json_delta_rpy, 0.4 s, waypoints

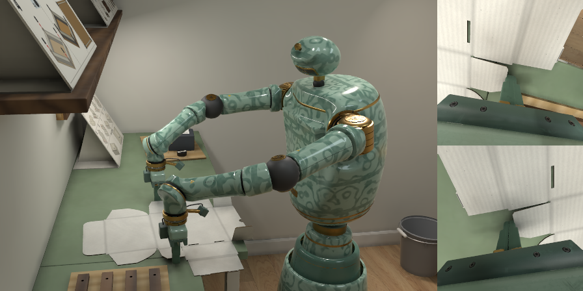R 631 -121 14, -1 1 -100, 0 100 1, 0. L 631 272 16, 0 0 -100, 0 100 0, 0. Base. Camera 819 1412 766, -24 -91 -33, -97 25 2

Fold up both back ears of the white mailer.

{"right": {"position": {"x": 0.3, "y": 17.4, "z": 32.3}, "rotation": {"roll": -0.2, "pitch": -0.3, "yaw": 0.5}, "grip": 0.05}, "left": {"position": {"x": 0.3, "y": -17.2, "z": 32.1}, "rotation": {"roll": -0.3, "pitch": 0.1, "yaw": 0.4}}, "base": {"forward": 0.1, "left": 0.0, "turn_left": 0.0}}
